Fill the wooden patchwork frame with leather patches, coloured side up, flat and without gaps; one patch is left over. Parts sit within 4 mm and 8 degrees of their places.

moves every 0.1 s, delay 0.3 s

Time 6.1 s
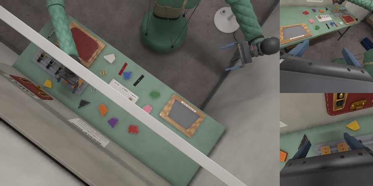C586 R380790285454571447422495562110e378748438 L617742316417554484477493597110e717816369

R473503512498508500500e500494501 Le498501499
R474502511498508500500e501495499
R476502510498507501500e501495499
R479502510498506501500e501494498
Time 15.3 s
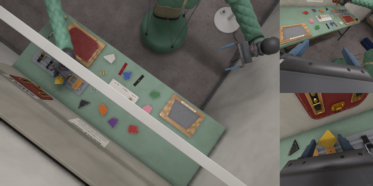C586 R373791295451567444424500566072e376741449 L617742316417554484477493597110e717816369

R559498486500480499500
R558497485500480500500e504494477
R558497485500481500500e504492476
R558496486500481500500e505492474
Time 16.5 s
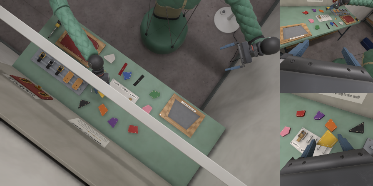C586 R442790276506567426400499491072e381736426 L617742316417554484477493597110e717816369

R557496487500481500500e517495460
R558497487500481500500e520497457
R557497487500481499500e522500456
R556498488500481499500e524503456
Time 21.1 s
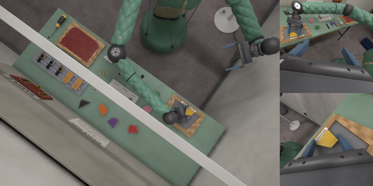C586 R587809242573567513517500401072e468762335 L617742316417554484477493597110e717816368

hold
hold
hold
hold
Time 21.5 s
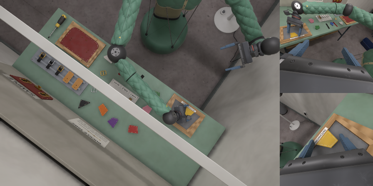C586 R587809242573567513517500401082e468762335 L617742316417554484477493597110e717816368

hold
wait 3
R499490502
R498480503500500500518
R492470506500502500500
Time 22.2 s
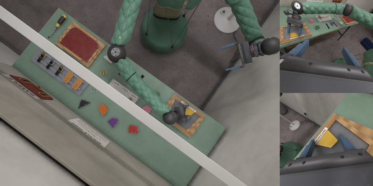C586 R587809242573567513517500401078e468762335 L617742316417554484477493597110e717816368

R484466511500504500500
R472471517499507500500e467486512
R461481524499509500500e454486519
R454490527500511500500
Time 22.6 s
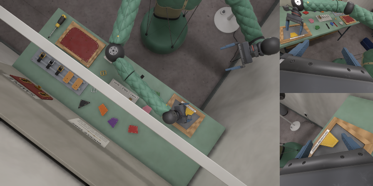C586 R585801243573567511515501401096e465758335 L617742316417554485477493597110e717816368

R455497528501511500500
R455498528500511501500
R455498529500511501500
R454498529500511500500
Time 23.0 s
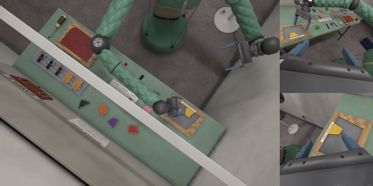C586 R569794253574568500501500400096e445751344 L617742317417554484477493597110e717816369

R453499529501512500500e458491535
R454499528501511501500
R454498528500511501500
R454499528500511501500
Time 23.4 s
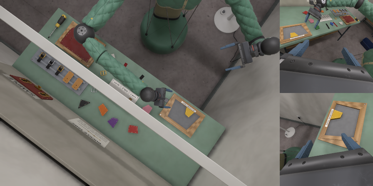C586 R550794265572568488484500401096e423747359 L617742316417554484477493597110e717816369

R454499528501511501500
R454499529501511501500e469492542
R453499529500512500500 Le498501499
R453498529500512500500e473496544
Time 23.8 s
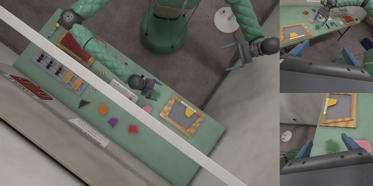C586 R531794277568569476467500405096e406742376 L617742316417554484477493597110e717816369

R455497528501511501500 Le498499501
R454501529501511501500
R454502528501512501500e479502547
R455504527500511501500e482501546
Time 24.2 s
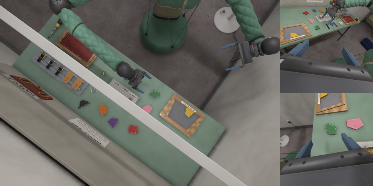C586 R511793289563569465451500413096e392738397 L617742316417554484477493597110e717815370

R458512527500510501500e485505543
R467521522501507500500
R476525515501504500500
R485525509500502500500
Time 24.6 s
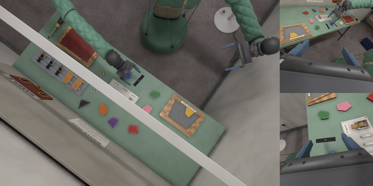C586 R492796300555570456438500422096e383739419 L617742317417554484477493597110e717816369

R494518505
R498510503
hold
hold
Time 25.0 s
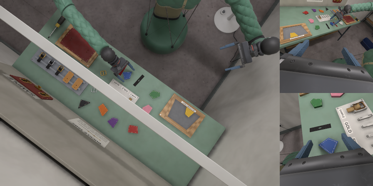C586 R483806306553570453433500425096e379743431 L617742316417554484477493597110e717816369

hold
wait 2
R503499500
hold
hold
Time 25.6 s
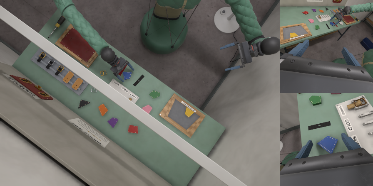C586 R482808306553570453433500425096e379744431 L617742316417554484477493597110e717816369

R501498501
hold
R501498501500500501497
R502503500500501501500
R503510498500501500497
R503511498
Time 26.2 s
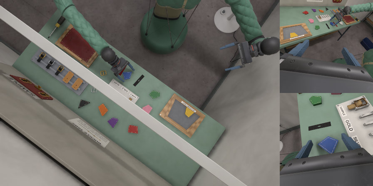C586 R483808306553570453433500425096e379744431 L617742316417554484477493597110e717816369

R502506500500501500500
R501501501
hold
R501498501500500500494
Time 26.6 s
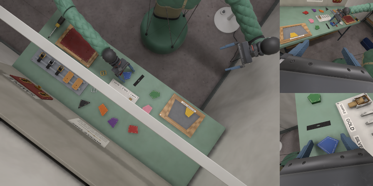C586 R484811305552571453433500426091e380744429 L617742316417554484477493597110e717816369

hold
hold
R500499501500500500487
hold
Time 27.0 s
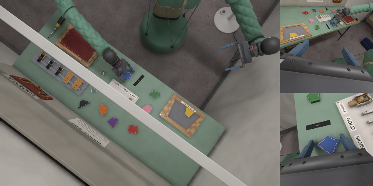C586 R484812305552571452432500427085e380745429 L617742316417554484477493597110e717816369

hold
hold
hold
hold
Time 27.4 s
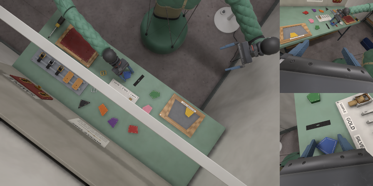C586 R484812305552571452432501427072e380745429 L617742316417554484477493597110e717816369

R501491500500501500522
R500483501500503501500e501493497
R500480501499507501500e501492498
R500483502499511500500
R499489502500515500478
R498491502500517500500
R498495502500518500500
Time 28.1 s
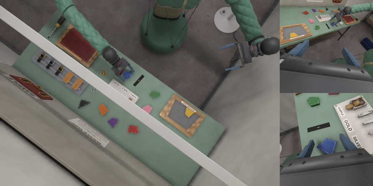C586 R484807305549571449428500430093e379742430 L617742316417554484477493597110e717816369

R499497503500518500500
R499498503500518500500
R498498503500518500500e504501487
R498499503500518500500
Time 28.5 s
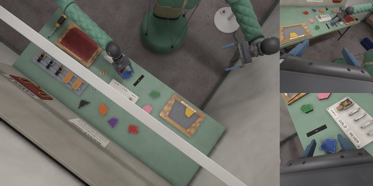C586 R483804306536571440414500449071e379743431 L617742316417554484477493597110e717816369

R498499503500518500500
R498501503500516500500
R498500503500513500500
R498502505500510500500
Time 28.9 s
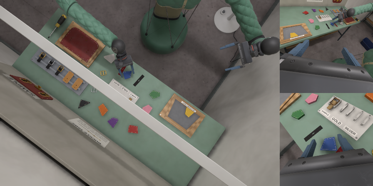C586 R482803307520571432404500472071e380743428 L617742316417554484477493597110e717816370

R498502505500507501500
R499501504
R500500502500501500500
R501499501
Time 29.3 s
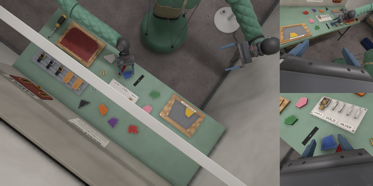C586 R481804308506571430400501492071e381745425 L617742316417554484477493597110e717816370

hold
R501499500
R500505497
R500510495e502502491
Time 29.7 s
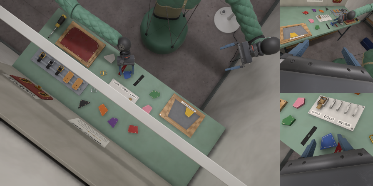C586 R481805309503571430400500495071e381746424 L617742316417554484477493597110e717816370

R500513496e503501490
R501512497500500500495e503502490
R500507499e502504494
R500503501
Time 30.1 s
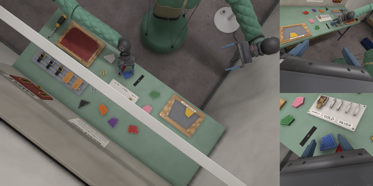C586 R481807307504571430400500495071e381746423 L617742316417554484477493597110e717816369

hold
hold
hold
R500499500500500500494
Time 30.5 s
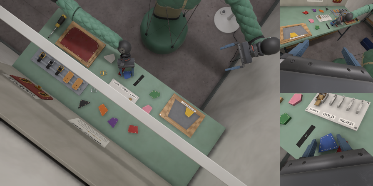C586 R481811306504571430400500495066e382747422 L617742316417554485477493597110e717816369

hold
hold
hold
R501498501499500500486
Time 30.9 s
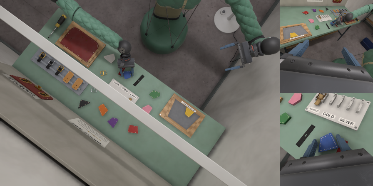C586 R481812306504571430400500495063e382747422 L617742316417554484477493597110e717816369

hold
R500499501500500500500
hold
R500498501500500500493
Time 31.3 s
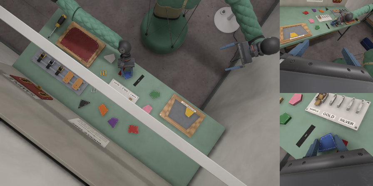C586 R481812306504571429400500495052e382747422 L617742316417554484477493597110e717816369

R501498501500500500504
hold
hold
hold
R500499501
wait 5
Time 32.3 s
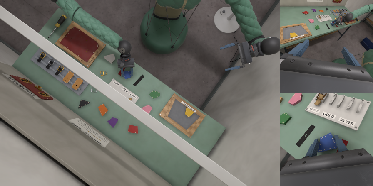C586 R481812306504571430400500495052e382747422 L617742316417554484477493597110e717816369

hold
R499499501
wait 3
R501490501
R502480500
R507468497500502500500
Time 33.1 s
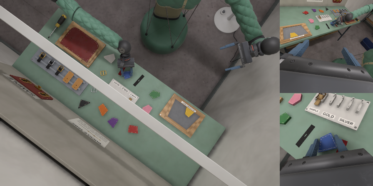C586 R480812306504571430400500495052e382747422 L617742316417554484477493597110e717816369

R514464493500504500500e507486478
R526468485500506501500e517486456
R537476477500509501500e527489437
R543488473500511500500e533495430
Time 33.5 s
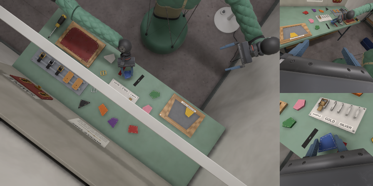C586 R482803305503571430400500497052e382745421 L617742317417554484477493597110e717816369

R545494473499512500500e540497428
R545498474499512500500e543499431
R546498474499512500500e548502433
R545499474500511500500e549502439
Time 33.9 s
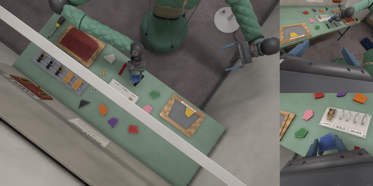C586 R497795295493571430401500510052e391740400 L617742316417554485477493597110e717816369

R544499474500511500500e551503444
R544498473500512500500e553503447
R544499474500512500500e556504451
R544496474499511500500
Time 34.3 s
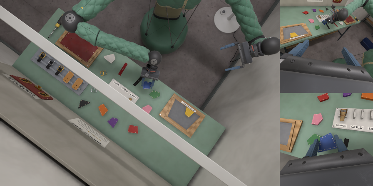C586 R516795284481571432404500527052e409740373 L617742316417554484477493597110e717816370

R544500475499511500500
R543497474499511500500
R543499474500512500500e561505466
R544500474500512500500
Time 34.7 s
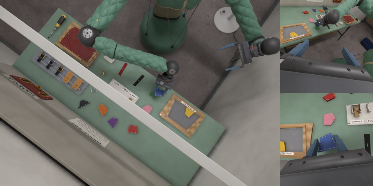C586 R535795272469571437410500543052e432740352 L617743316417554485477493597110e717816369

R543503475499511500500
R537510478499508500500
R529515482499505500500
R518517489500503500500
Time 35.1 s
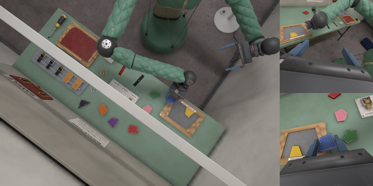C586 R554796260459571443419499558052e456742338 L617742316417554484477493597110e717816369

R509514495
R504508498
R501501500499500499500
hold
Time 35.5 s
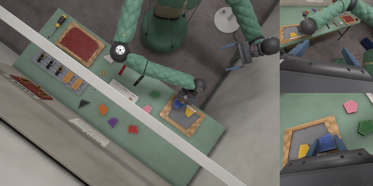C586 R565802253454571447423499564052e473747332 L617742316417554485477493597110e717816368

hold
hold
hold
R498499501
hold
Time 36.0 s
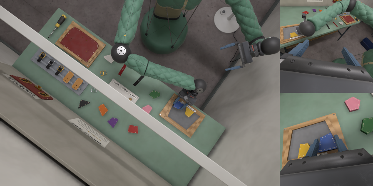C586 R566804253455571446423500564052e475748331 L617742316417554484477493597110e717816369

hold
R499498502
hold
R499498501
R499500501
R499503501
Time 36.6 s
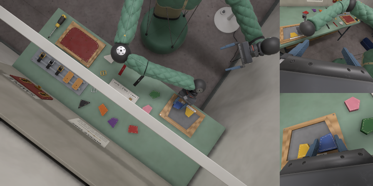C586 R565804253455571446423500564052e475748331 L617742316417554484477493597110e717816369

R499505502
R499506502
R499506501
R499507501
R499506502
